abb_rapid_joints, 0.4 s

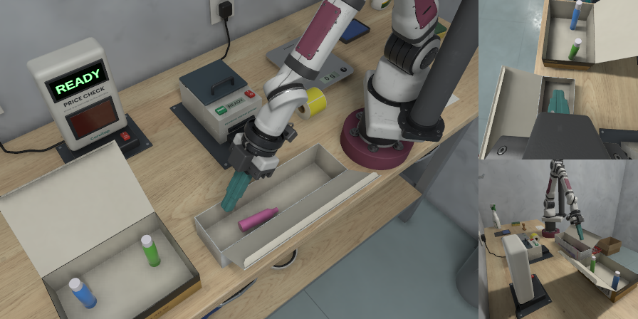R joints -45 22 122 -4 10 -1, 317 312 136, 34 33 -88, 70 -71 0, 0. Camera 235 715 791, 9 -61 -79, -99 -15 0
MoveAbsJ [-44.7,21.9,121.5,-3.6,9.9,-1.3], vmax, fine, tool0;
g_MoveTo 0.0;

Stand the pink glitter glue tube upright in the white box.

MoveAbsJ [-45.1,18.6,127.0,-4.4,7.8,0.7], vmax, fine, tool0;
g_MoveTo 30.0;
